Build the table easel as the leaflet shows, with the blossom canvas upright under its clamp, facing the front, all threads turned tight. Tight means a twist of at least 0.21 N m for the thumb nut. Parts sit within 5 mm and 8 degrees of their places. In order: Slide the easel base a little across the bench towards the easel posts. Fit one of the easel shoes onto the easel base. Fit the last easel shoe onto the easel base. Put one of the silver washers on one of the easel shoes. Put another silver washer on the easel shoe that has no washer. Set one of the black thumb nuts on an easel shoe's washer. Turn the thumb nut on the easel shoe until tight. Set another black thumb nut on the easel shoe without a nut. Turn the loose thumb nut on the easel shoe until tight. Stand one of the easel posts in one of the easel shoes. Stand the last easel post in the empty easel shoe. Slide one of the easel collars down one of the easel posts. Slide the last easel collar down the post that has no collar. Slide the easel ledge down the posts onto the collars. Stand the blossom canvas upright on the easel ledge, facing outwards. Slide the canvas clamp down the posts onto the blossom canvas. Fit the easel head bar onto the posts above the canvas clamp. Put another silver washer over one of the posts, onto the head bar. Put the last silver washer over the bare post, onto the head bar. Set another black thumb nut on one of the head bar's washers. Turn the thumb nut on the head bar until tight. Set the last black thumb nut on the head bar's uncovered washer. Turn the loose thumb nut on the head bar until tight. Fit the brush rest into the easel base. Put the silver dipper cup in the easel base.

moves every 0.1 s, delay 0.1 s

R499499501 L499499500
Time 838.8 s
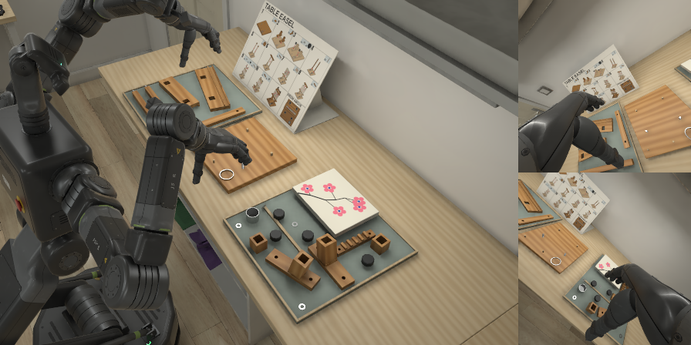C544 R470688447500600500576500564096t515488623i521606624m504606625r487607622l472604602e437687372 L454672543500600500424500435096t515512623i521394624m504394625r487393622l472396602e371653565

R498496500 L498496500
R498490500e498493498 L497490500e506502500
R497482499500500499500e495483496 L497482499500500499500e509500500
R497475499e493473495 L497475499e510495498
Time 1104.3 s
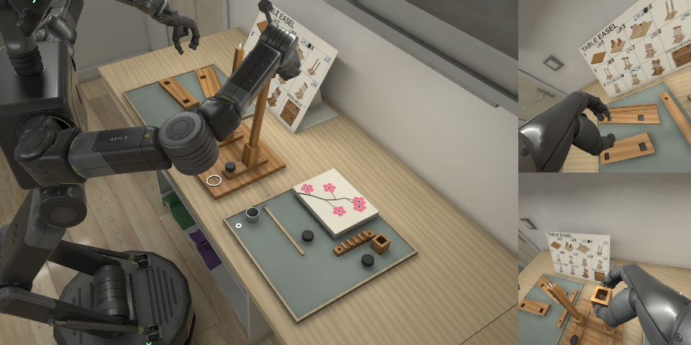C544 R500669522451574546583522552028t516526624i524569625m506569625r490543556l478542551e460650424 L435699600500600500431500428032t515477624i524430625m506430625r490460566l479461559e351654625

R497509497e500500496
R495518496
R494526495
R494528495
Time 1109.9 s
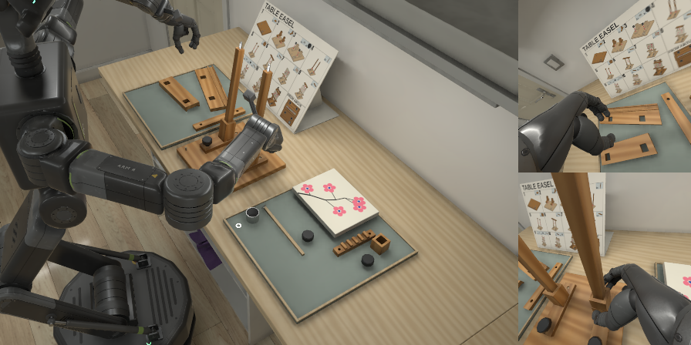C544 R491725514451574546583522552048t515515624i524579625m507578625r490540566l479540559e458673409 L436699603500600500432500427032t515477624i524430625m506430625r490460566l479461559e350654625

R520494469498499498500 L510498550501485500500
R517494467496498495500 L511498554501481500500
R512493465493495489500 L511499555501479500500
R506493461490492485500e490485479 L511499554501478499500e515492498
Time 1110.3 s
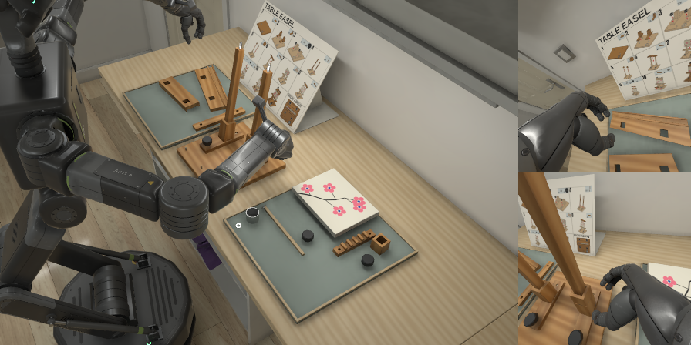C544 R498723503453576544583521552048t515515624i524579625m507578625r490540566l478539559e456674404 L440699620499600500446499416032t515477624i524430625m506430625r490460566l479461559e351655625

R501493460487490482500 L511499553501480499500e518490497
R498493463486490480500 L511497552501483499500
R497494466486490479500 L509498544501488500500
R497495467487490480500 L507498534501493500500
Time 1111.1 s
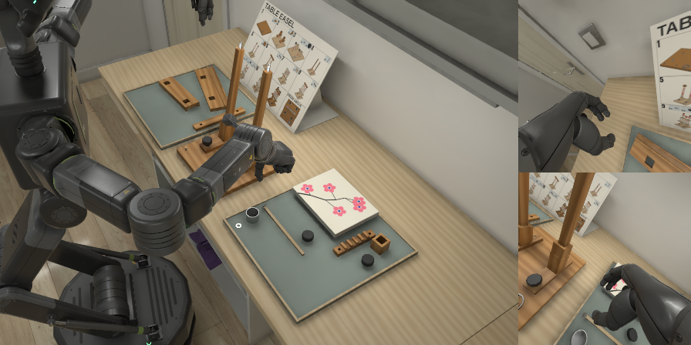C544 R500720475490599507573503568048t515515624i524579625m507578625r490540566l478539559e446665387 L447700651499600500476500403032t515477624i524430625m506430625r490460566l479461559e361652624

R499497478496497494500
hold
hold
hold
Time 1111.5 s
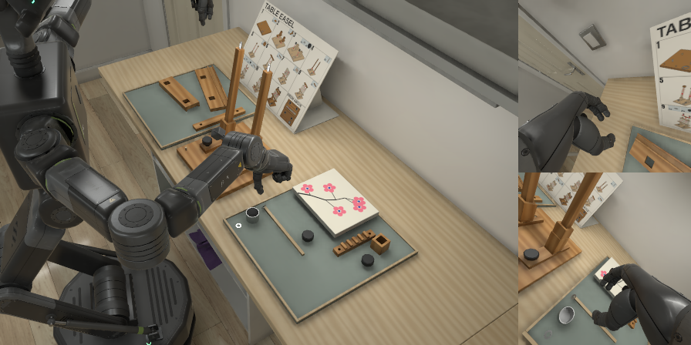C544 R500719465500600500570500572048t515515624i524579625m507578625r490540566l478539559e441664382 L447699650500600500476500403032t515477624i524430625m506430625r490460566l479461559e361651624

hold
hold
hold
L498497499
L498497498
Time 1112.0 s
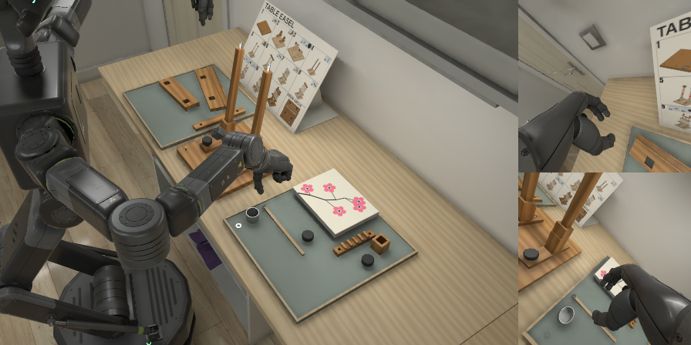C544 R500719465500600500570500571048t515515624i524579625m507578625r490540566l478539559e441664382 L447699650500600500476500403032t515477624i524430625m506430625r490460566l479461559e361651624

hold
hold
hold
B502497502
B506489509
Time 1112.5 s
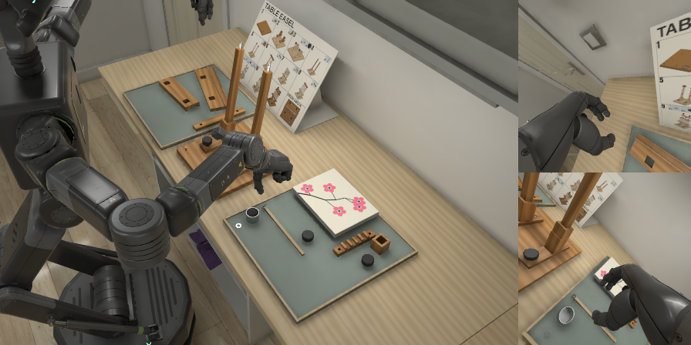C544 R500719465500600500570500571048t515515624i524579625m507578625r490540566l478539559e441664382 L446699650500600500476500403032t515477624i524430625m506430625r490460566l479461559e361651624

B513477518
L503498496500500500500 B520465528
B527455536
B531449541
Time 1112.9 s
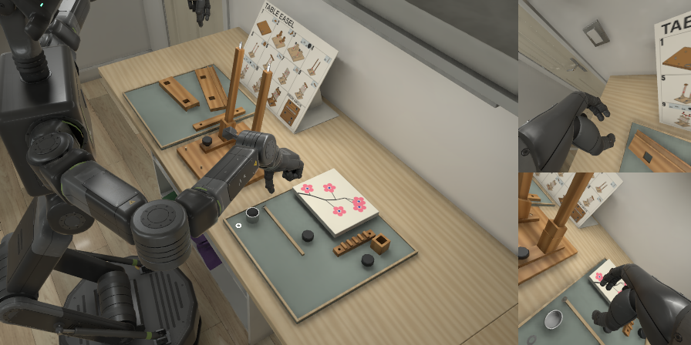C544 R509718465501600499566500575048t515515624i524579625m507578625r490540566l478539559e453664379 L445699647500600500482500402032t515477624i524430625m506430625r490460566l479461559e362651617

B533446544
B534445544
B532448543
B529453538
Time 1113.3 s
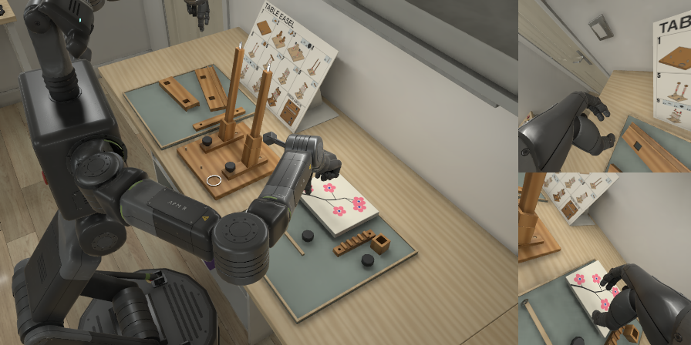C544 R532719466500600500556500583048t515515624i524579625m507578625r490540566l478539559e485664374 L446699638500600500495500400032t515477624i524430625m506430625r490460566l479461559e365651599

B523461532
B517471523
L496499501 B510484514
hold
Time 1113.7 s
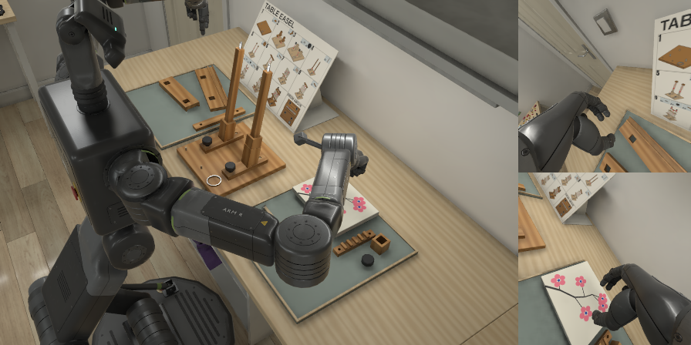C544 R547720468500600500549500587048t515515624i524579625m507578625r490540566l478539559e510664373 L446699633500600500503500400032t515477624i524430625m506430625r490460566l479461559e369652586

hold
hold
hold
hold
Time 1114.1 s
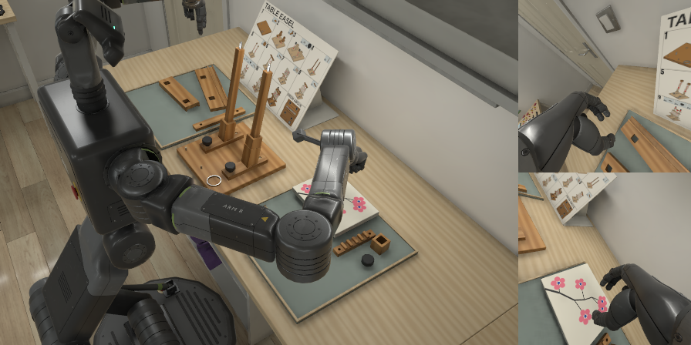C544 R546719470501600499548500588048t515515624i524579625m507578625r490540566l478539559e512664374 L444699634500600500504500400032t515477624i524430625m506430625r490460566l479461559e369652585

hold
hold
hold
hold
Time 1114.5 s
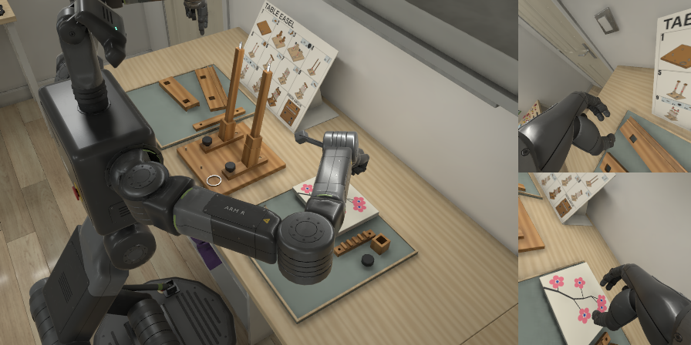C544 R547719470500600500548500588048t515515624i524579625m507578625r490540566l478539559e512664374 L446699633500600500503500400032t515477624i524430625m506430625r490460566l479461559e370651585

R507502490502502502500
R516507479505504506500
R526511466510508511500
R530513460513511516500
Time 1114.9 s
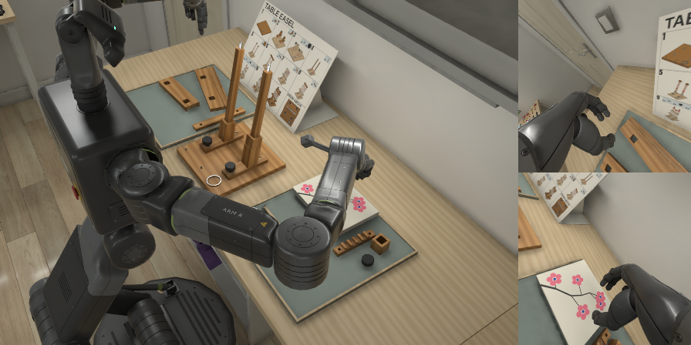C544 R550721465496600503551499586048t515515624i524579625m507578625r490540566l478539559e511666371 L445699634500600500503500400032t515477624i524430625m506430625r490460566l479461559e370651585

R531512459516514518500
R528511463516514519500
R526511465516515519500
R526512466516514519500
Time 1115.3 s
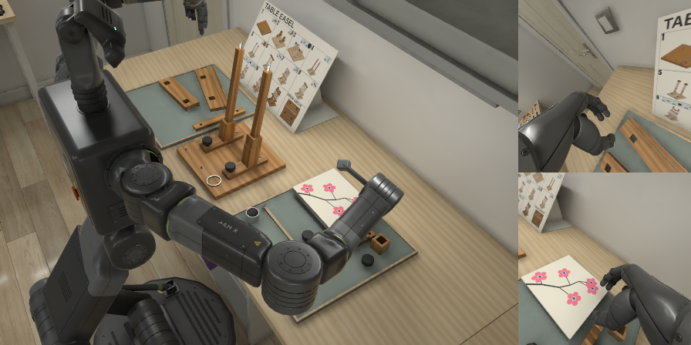C544 R561725452475593526566497575048t515515624i524579625m507578625r490540566l478539559e506671363 L445699633500600500503500400032t515477624i524430625m506430625r490460566l479461559e370651585

R526516465515513517500
R525518466513511514500e500512501
R519519475509508510500e503510505
R511516485506505506500
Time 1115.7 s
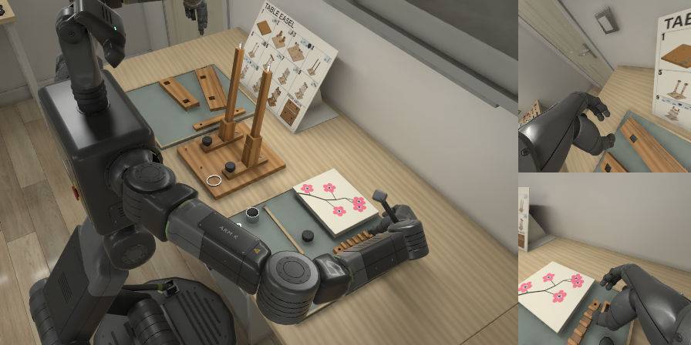C544 R570731439463580547577499563048t515515624i524579625m507578625r490540566l478539559e505676362 L445699633500600500503500400032t515477624i524430625m506430625r490460566l479461559e370651585

R504511494
hold
hold
hold
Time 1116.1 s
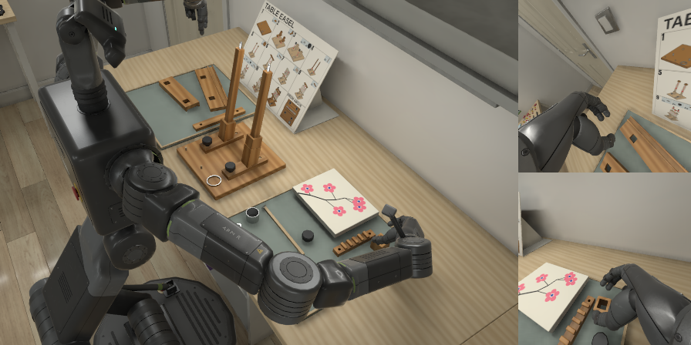C544 R572735437461577551579499561048t515515624i524579625m507578625r490540566l478539559e506679363 L445699633500600500503500400032t515477624i524430625m506430625r490460566l479461559e370651585

hold
R499499500
R499499501
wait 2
R499506500500500501500
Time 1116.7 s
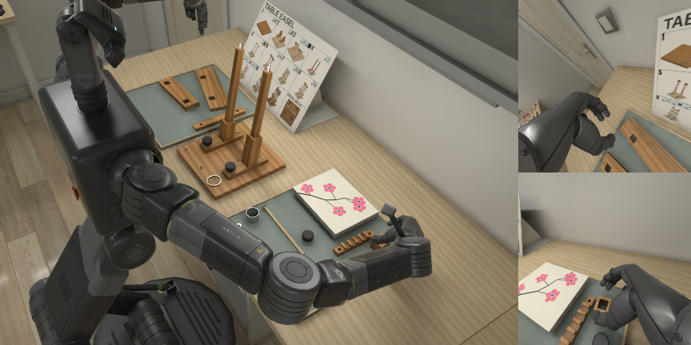C544 R572735437461577551579500561048t515515624i524579625m507578625r490540566l478539559e506679363 L445699633500600500503500400032t515477624i524430625m506430625r490460566l479461559e370651585

R499514500
R499521500
R500521501
R500520500e499513504
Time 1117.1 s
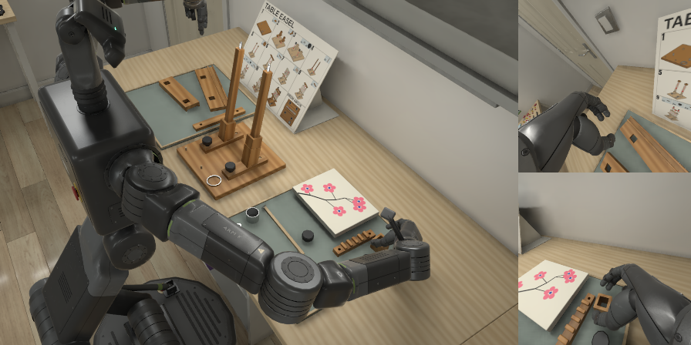C544 R572740437460576551579500561048t515515624i524579625m507578625r490540566l478539559e506681365 L445699633500600500503500400032t515477624i524430625m506430625r490460566l479461559e370651585

R499516500e499513503
R499509499
R499503499
hold
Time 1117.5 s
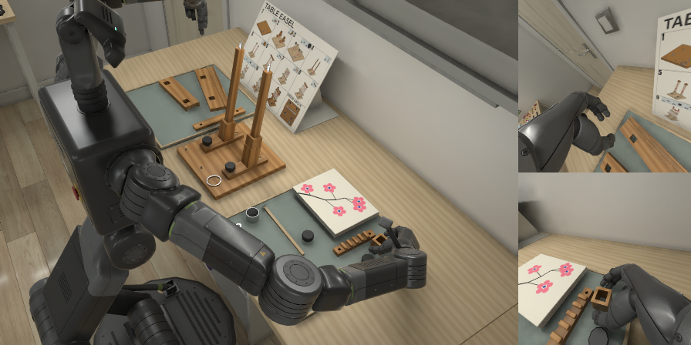C544 R572746438460576551579500561048t515515624i524579625m507578625r490540566l478539559e506685366 L445699633500600500503500400032t515477624i524430625m506430625r490460566l479461559e370651585

hold
Rt500505500i500494500m500494500
Rt500511500i500489500m500489500
Rt500511500i499488500m500488500
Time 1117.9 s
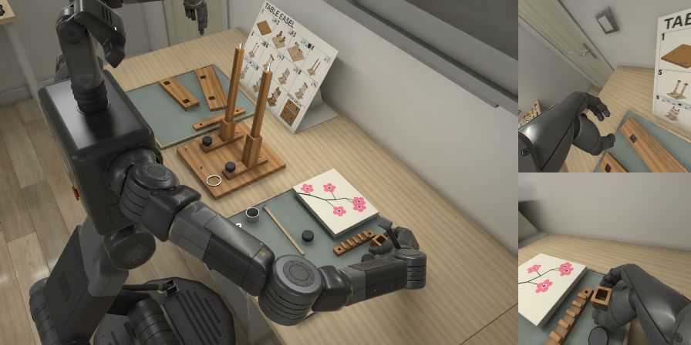C544 R572746437461576551579500561043t515518624i524575625m507575625r490540566l478539559e506685366 L445699633500600500503500400032t515477624i524430625m506430625r490460566l479461559e370651585

Rt500504500i499498500m500498500
Rt501515496i499494498m499494497r500500498l501500498
Rt503529490i498487496m499488494r500500497
Rt504535486i498482494m499483492r500500497l501500497
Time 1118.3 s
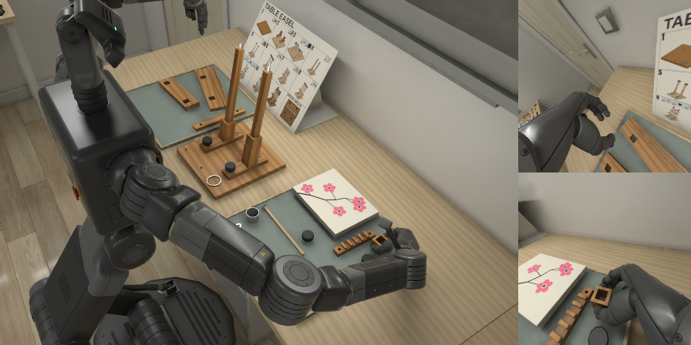C544 R572746437461576551579500561030t515525624i524569625m506569625r490540565l479539558e506685366 L445699633500600500503500400032t515477624i524430625m506430625r490460566l479461559e370651585

Rt503533487m499483493r500500497
Rt503534486i498480494m499482493r500500497l501500498
Rr500500497l500500498
Ri498481494r500500497l500500498
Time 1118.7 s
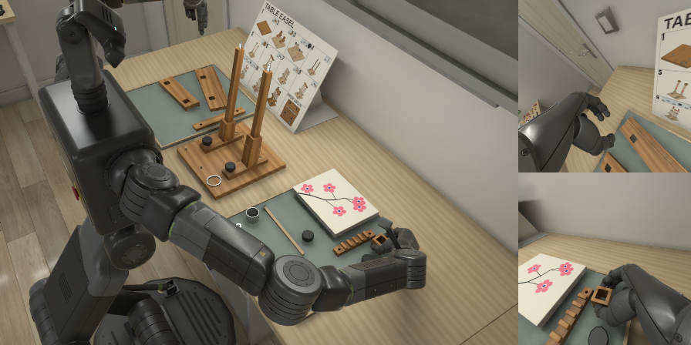C544 R572746437461576551579500561028t515526624i523569625m506569625r490540561l479539555e506685366 L445699633500600500503500400032t515477624i524430625m506430625r490460566l479461559e370651585

Rt503532487l500500498
Rt503531488i498482495m500483494r500501497l500501498
R499497500t502528490i499484496m500485495l500501498
R499489500t502527491i499485496
R498478501t502526492m500486495r499501499l500501499
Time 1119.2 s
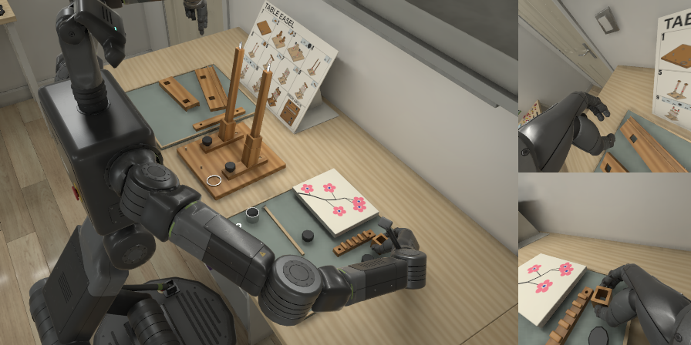C544 R572746438461576551579500561028t515526624i524569625m506569625r490541557l479540552e506685366 L445699633500600500503500400032t515477624i524430625m506430625r490460566l479461559e370651585

R495467506500501500500t502524492i498486496m500487495
R489460513t501523493i499487497r500501499l500501499
R483453522499500501500t501522493i499488497m499488496r500501499
R478449527t502524492
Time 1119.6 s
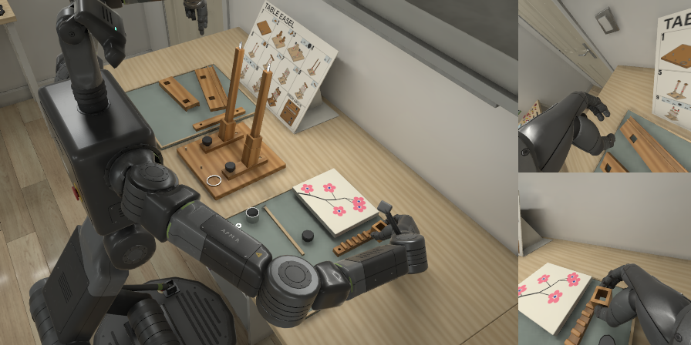C544 R569734441461577551580500560029t514525624i524568625m507569625r490542556l478541551e505681363 L445699633500600500503500400032t515477624i524430625m506430625r490460566l479461559e370651585

R476448531499500502500r500501499
R474450532e499483497
R474451534500501502500t503526492i498487496m499487495e501482500
R473452535
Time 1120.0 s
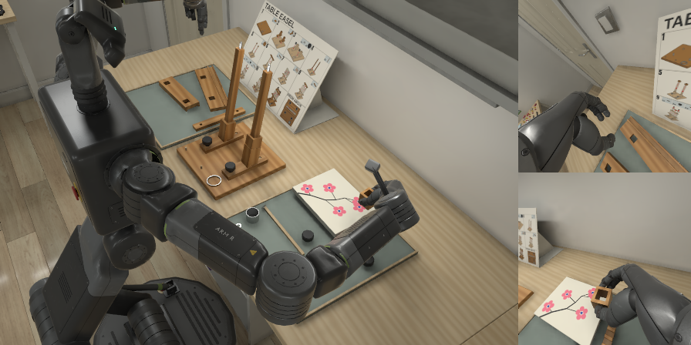C544 R561715452460577550580503560029t514525624i524568625m506569625r490543556l478542551e504674360 L445699633500600500503500400032t515477624i524430625m506430625r490460566l479461559e370651585

R472453536499501502500
R471454537499500502500
R470455537499501503500t503527491m500487495
R470457538499501503500i498486496
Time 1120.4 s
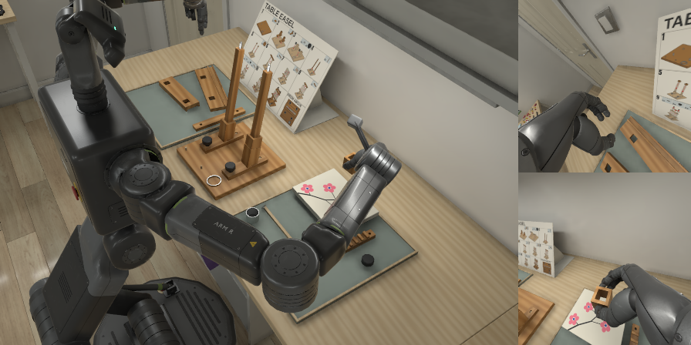C544 R550698466459576550580505559029t514525624i524568625m506569625r490543556l478542551e506668363 L445699633500600500503500400032t515477624i524430625m506430625r490460566l479461559e370651585

R470458539499501503500m500486495
R469460540499501502500e513478526
R468461541499501502500
R467462542498501502500
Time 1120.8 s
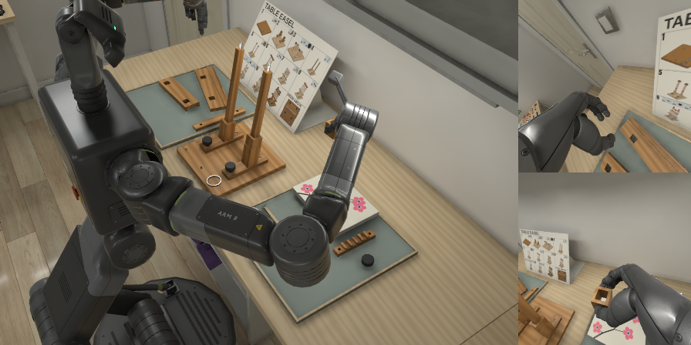C544 R539682481457576549581509558028t514525624i523568625m507568625r490543556l478542551e510662370 L445699633500600500503500400032t515477624i524430625m506430625r490460566l479461559e370651585

R466465542498501503500
R466466543499501503500
R466469544499501503500e507473540
R465470545e504470543
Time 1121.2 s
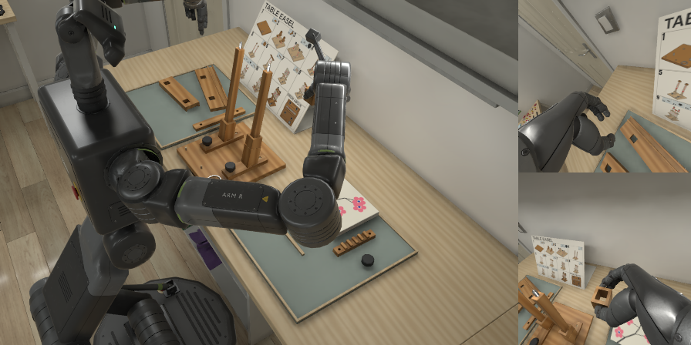C544 R527669498455575548582513556028t514525624i523568625m507568625r490543556l478542551e515653383 L445699634500600500503500400032t515477624i524430625m506430625r490460566l479461559e370651585

R464473545499501502500
R463475545499501502500
R462478546499501502500
R462481547499501502500e493476550
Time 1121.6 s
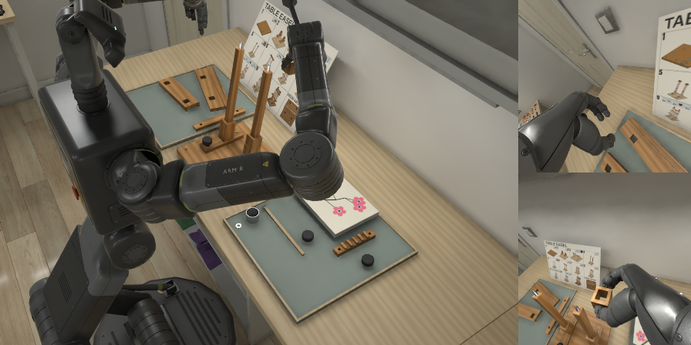C544 R513660516453575547582516555028t514525624i523568625m507568625r490543556l478542551e516643400 L445699634500600500503500400032t515477624i524430625m506430625r490460566l479461559e370652585

R461484547e489476550
R461488547500501502500e487480550
R460493548e485484551
R461498547500501501500e482486551 L500498498
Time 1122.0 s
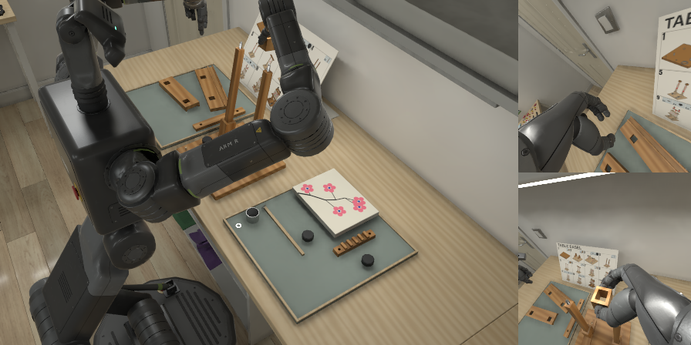C544 R499655535452574547582519554028t514525624i523568625m507568625r490543556l478542551e513634419 L445699634500600500503500400032t515477624i524430625m506430625r490460566l479461559e370652585

R465503542
R470507534500500501500
R478510523500500501500
R485510514
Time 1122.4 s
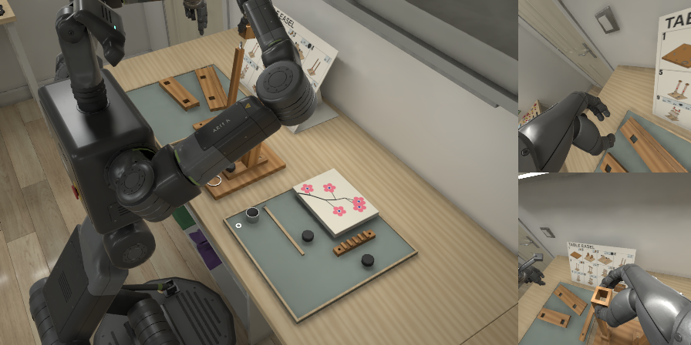C544 R486656551451574546582520554028t514525624i523568625m507568625r490543556l478542551e507630436 L445699634500600500503500400032t515477624i524430625m506430625r490460566l479461559e370651585

R493506506
hold
hold
hold
hold
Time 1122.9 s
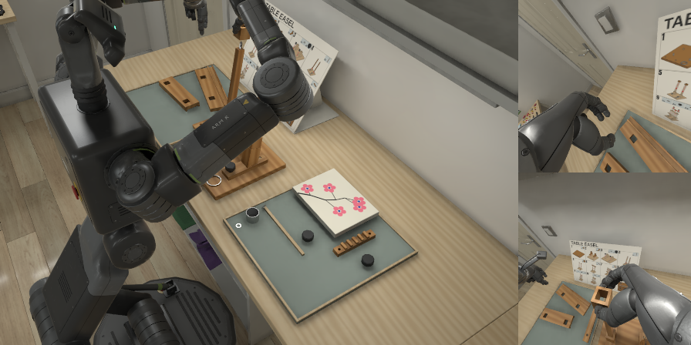C544 R483659554451574547582520554028t514525624i523568625m507568625r490543556l478542551e505631441 L445699634500600500503500400032t515477624i524430625m506430625r490460566l479461559e370651585

hold
R500499497
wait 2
Rt504527491i499487496m499487495
hold
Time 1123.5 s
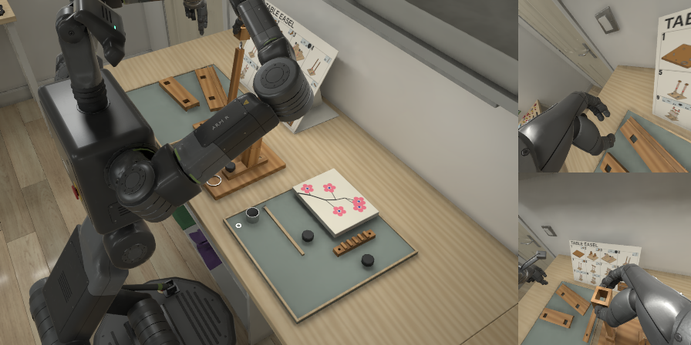C544 R483659554451574547582520554028t514525624i523568625m507568625r490543556l478542551e505631441 L445699634500600500503500400032t515477624i524430625m506430625r490460566l479461559e370651585

hold
R500500498
R499502497500501500500
R499504497499501501500t504528490i498486496
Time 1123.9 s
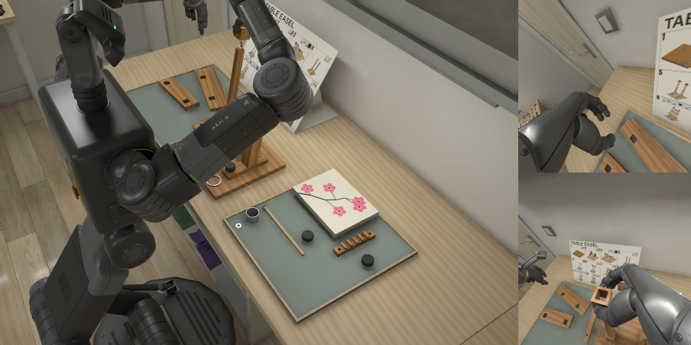C544 R483659554451574547582520554029t515525624i524568625m506568625r490543556l478542551e505631441 L445699634500600500503500400032t515477624i524430625m506430625r490460566l479461559e370651585

R499505497
R499505497
R498506497
R498505497499501500500
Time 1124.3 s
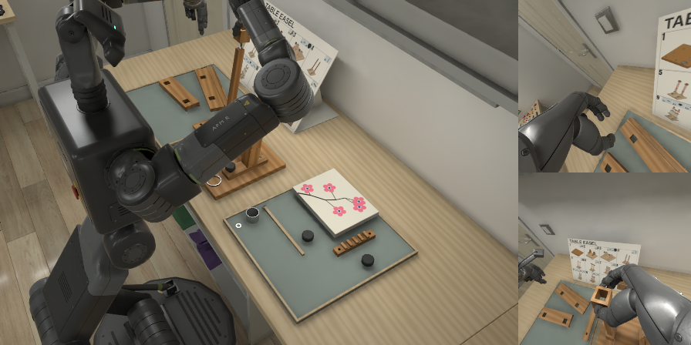C544 R483661553451574546582522553028t515525624i524569625m506568625r490543556l478542551e506632441 L445699634500600500503500400032t515477624i524430625m506430625r490460566l479461559e370651585

R499505497
R499505497
R499506497
R499506497499500501500
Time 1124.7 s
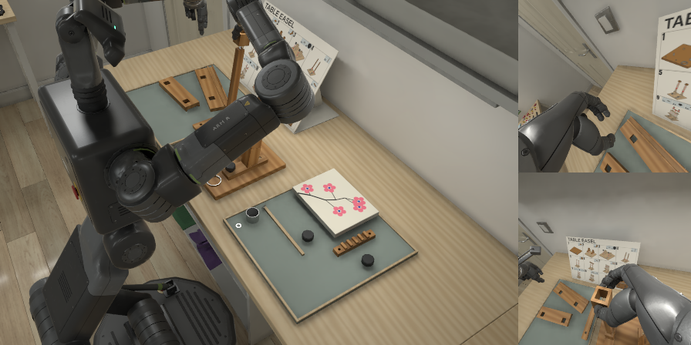C544 R483663553451574546583522552028t515525624i524569625m506568625r490543556l478542551e506632441 L445699634500600500503500400032t515477624i524430625m506430625r490460566l479461559e370651585

R499505497
R498505497e499499501
R498505497t502527491
R498504497
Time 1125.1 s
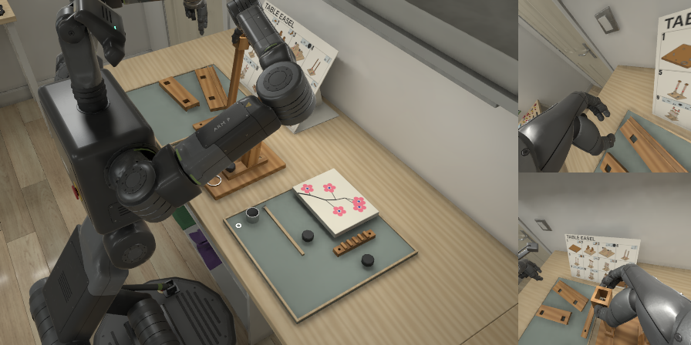C544 R482666552450574545582524552028t515525624i524569625m506568625r490543556l478542551e507633441 L445699634500600500503500400032t515477624i524430625m506430625r490460566l479461559e370651585

R499504498
R499505498
R499506498
hold
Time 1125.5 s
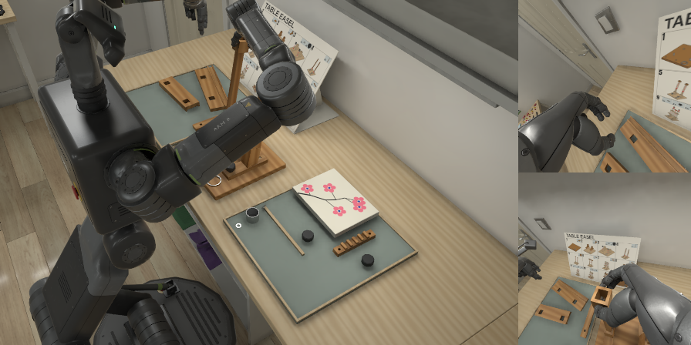C544 R482668552450574545582523552028t515525624i524568625m506569625r490543556l478542551e507633440 L445699634500600500503500400032t515477624i524430625m506430625r490460566l479461559e370651585

R499501498
hold
hold
R498508497
R496518496
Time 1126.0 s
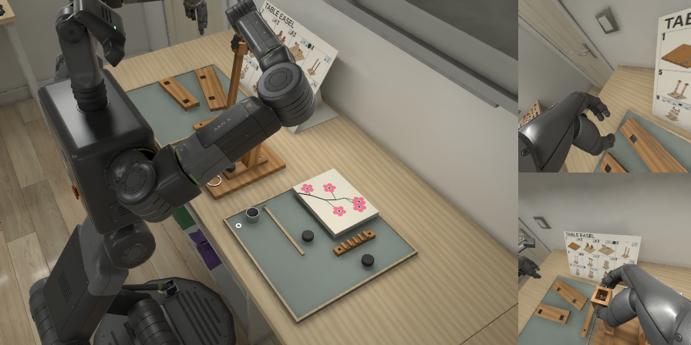C544 R482670552450574545582523552028t515525624i524568625m506569625r490543556l478542551e507634440 L445699634500600500503500400032t515477624i524430625m506430625r490460566l479461559e370651585

R495526494
R495528494e503506501
R494529494t502526491i499487496
R494530495
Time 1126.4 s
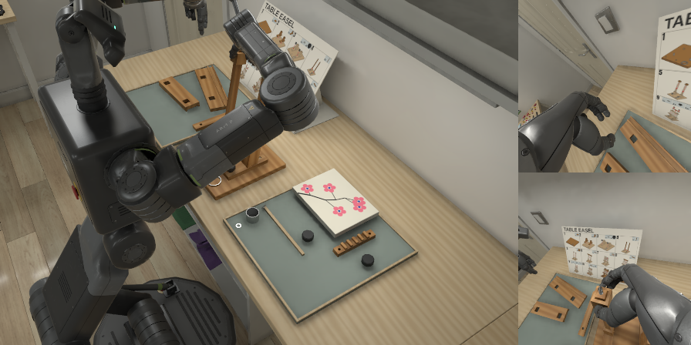C544 R480678551450574545582523552028t515525624i524568625m506569625r490543556l478542551e509636440 L445699634500600500503500400032t515477624i524430625m506430625r490460566l479461559e370651585

R494530495
R494529495
R494529494
R494530494e502511505
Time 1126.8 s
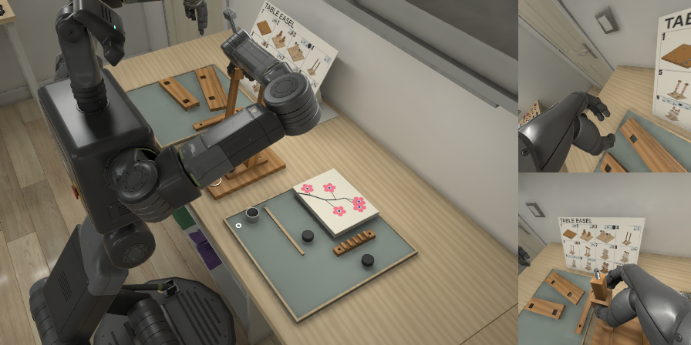C544 R478690550450574545582523552028t514525624i524568625m506569625r490543556l478542551e510640441 L445699634500600500503500400032t515477624i524430625m506430625r490460566l479461559e370651585

R494530494500501500500e502510504
R494529494e501512507
R494529495t503527490e502515507
R494529495e502516507
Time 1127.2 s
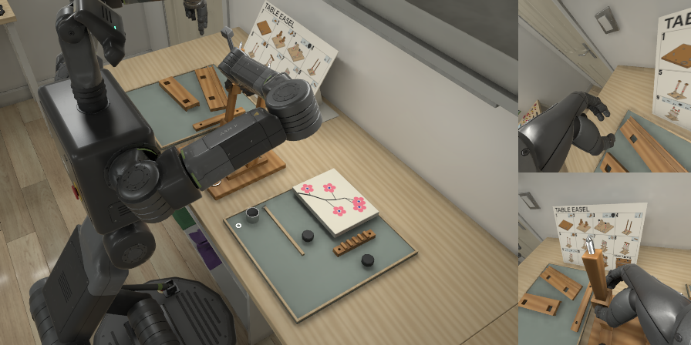C544 R476700548451574545583524551028t514525624i524568625m506569625r490543556l478542551e511644442 L445699634500600500503500400032t515477624i524430625m506430625r490460566l479461559e370651585

R494530495e503519506
R494529494e503519505
R494530494t503529490i498486496m499486495e502519506
R494529495i498485496
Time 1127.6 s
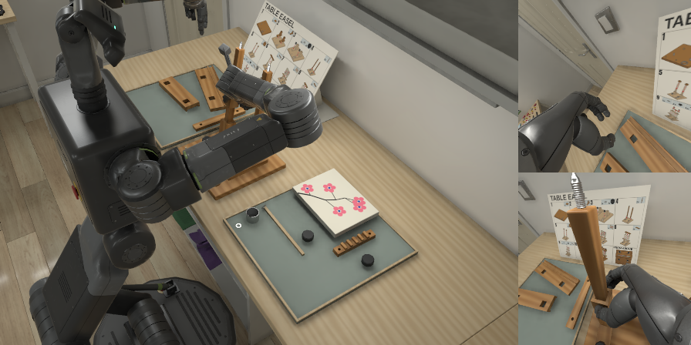C544 R474711547451574546583524551028t514525624i524568625m506569625r490543556l478542551e512651444 L445699634500600500503500400032t515477624i524430625m506430625r490460566l479461559e370651585

R495524496
R496518496
R498512496
R498509497
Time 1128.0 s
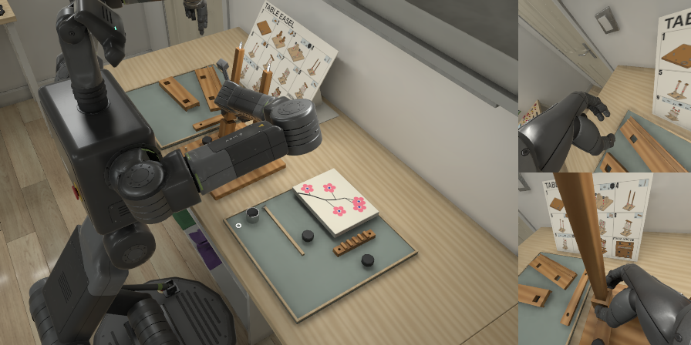C544 R472723545451574546583524551028t514525624i524568625m506569625r490543556l478542551e513658445 L445699634500600500503500400032t515477624i524430625m506430625r490460566l479461559e370652585

R499504498
Rt503528491i498486496
hold
hold
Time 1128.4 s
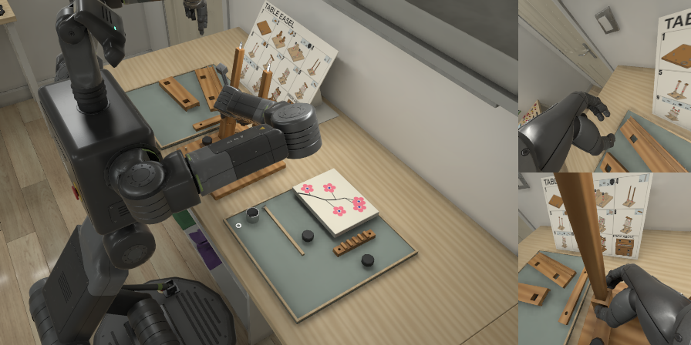C544 R472725545451574546583523551028t514525624i524568625m506569625r490543556l478542551e513660446 L445699634500600500503500400032t515477624i524430625m506430625r490460566l479461559e370652585

Rt501514496i499493498m500493498
Rt500500499i501500500m500500501
Rt500499500i500501500m500501500
Rt500499500i500502500m500502500
Rt500499500i500502500m500502499
Rt500498500i500503500m500503500
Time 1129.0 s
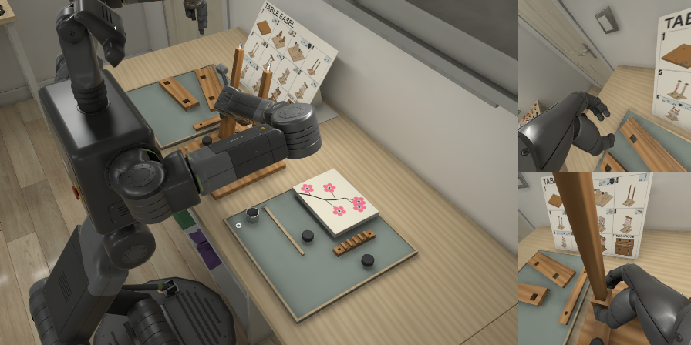C544 R472725545451574546583524551033t514522624i524570625m506571625r490543556l478542551e513660446 L445699634500600500503500400032t515477624i524430625m506430625r490460566l479461559e370652585

Rt500492500i500508500m500508500r500500503l500499503
Rm500506500r500499503
Rt501495500m500504500r500498507l501498506
Rr500499504l500499504
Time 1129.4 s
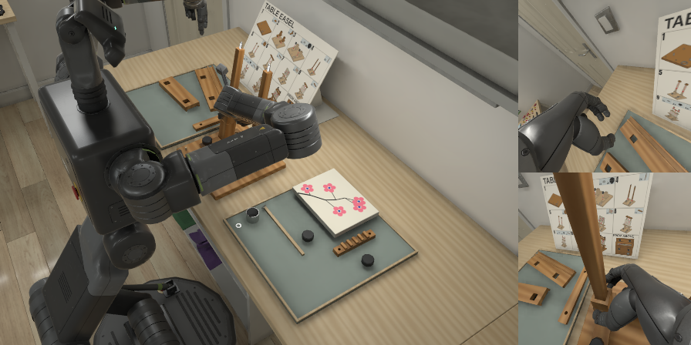C544 R471725545451574546583524551047t514516624i524578625m506578625r490542559l478540553e513660446 L445699634500600500503500400032t515477624i524430625m506430625r490460566l479461559e370652585

Rl500500503
Rr500500502l500500502
Rt500500501l501499502
Rr500500502l501499502
Rr500500502
hold
Rr500499501 Lt500504501i500495501m500498500r500500501
